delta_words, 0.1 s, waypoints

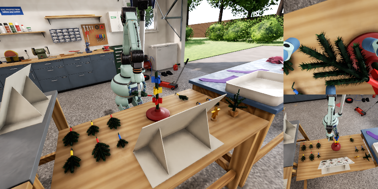R -59 375 816, -8 100 4, 94 9 -32, 102, tips 0 -59 147, 51 30 147, -51 29 147. Base. Camera 537, -4 43 90, 100 8 0

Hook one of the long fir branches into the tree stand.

R down 14 tipaway 0 close 15t500508500i488493500m511494500 B500500500
